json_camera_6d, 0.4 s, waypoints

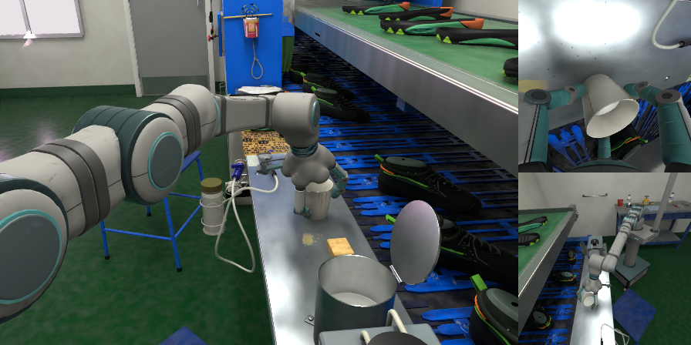R 137 60 1032, 22 63 75, 41 -75 51, 78, tips 0 -49 178, 42 24 178, -43 24 178. Camera 559, -1 -90 -44
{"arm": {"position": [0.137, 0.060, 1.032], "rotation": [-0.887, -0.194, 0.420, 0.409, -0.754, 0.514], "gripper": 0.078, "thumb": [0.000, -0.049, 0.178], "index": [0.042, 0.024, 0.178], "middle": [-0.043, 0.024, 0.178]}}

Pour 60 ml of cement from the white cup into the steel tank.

{"arm": {"position": [0.137, 0.027, 1.017], "rotation": [-0.887, -0.194, 0.420, 0.408, -0.756, 0.513], "gripper": 0.064, "thumb": [0.000, -0.034, 0.174], "index": [0.023, 0.014, 0.172], "middle": [-0.025, 0.015, 0.173]}}
